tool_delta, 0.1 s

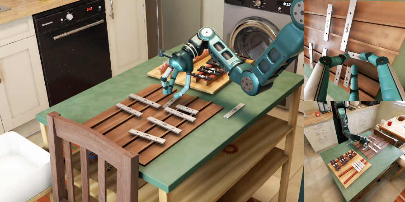R 36 744 1409, -38 90 -22, 76 44 47, 30, tips 0 -23 153, 21 12 153, -20 12 152. Base. Camera 802, -2 48 87, 100 5 0

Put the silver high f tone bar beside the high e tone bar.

R501503506492487479499t500500500i500500500m500500500 B500500500
